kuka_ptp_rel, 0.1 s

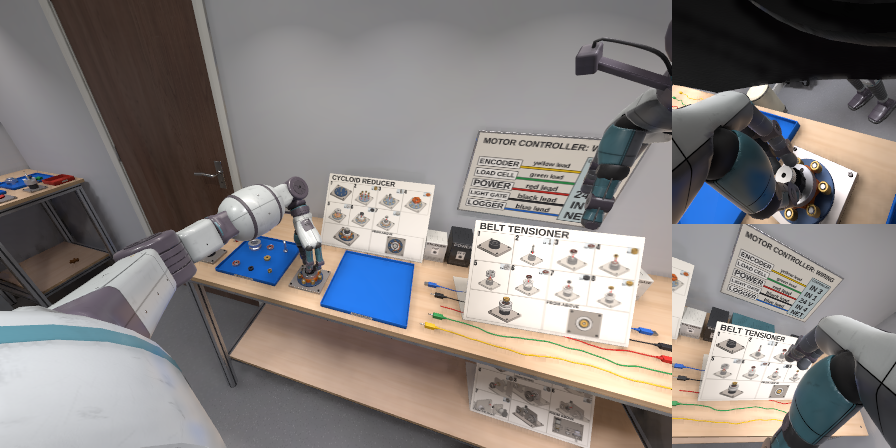R joints 98 22 -50 106 51 -115 60, 694 0 482, 0 0 -100, 100 0 0, 119, tips 21 -13 152, 30 130 154, 6 130 155. L joints 57 61 -33 66 102 -102 -105, 614 586 76, -1 -2 -100, 22 98 -2, 20, tips 22 -36 154, 34 -75 155, 9 -78 154. Torso joints 519. Camera 154 59 665, 64 56 -53, 66 -75 0

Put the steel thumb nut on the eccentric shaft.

R: PTP_REL {A1 0.01, A2 0.01, A3 0.02, A4 0.05, A5 0.02, A6 -0.03, A7 0.02}
L: PTP_REL {A1 -4.45, A2 2.73, A3 2.00, A4 3.60, A5 2.21, A6 7.98, A7 8.09}
L: GRIP(20.9)
L: SET_thumb({thumb_x -0.2, thumb_y 1.8, thumb_z 0.3})
L: SET_index({index_x 0.3, index_y -1.5, index_z 0.3})
L: SET_middle({middle_x 0.0, middle_y -1.2, middle_z 0.2})
